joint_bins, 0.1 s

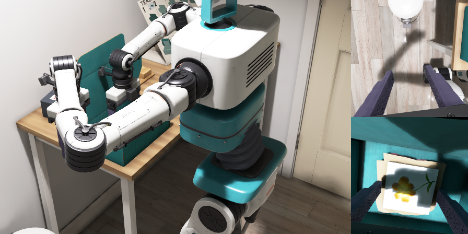R joints 81 5 -98 91 -99 81 -93, 391 44 56, 0 0 -100, 0 -100 0, 109. L joints 87 86 -79 129 -85 97 -131, 321 362 198, 0 1 -100, 11 -99 -1, 64. Torso joints 372. Base. Camera -549 1179 1106, 45 -69 -57, -84 -54 0

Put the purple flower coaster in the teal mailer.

132 129 131 131 132 132 129 218 128 128 128 128 128 128 128 128 128 128 128 128
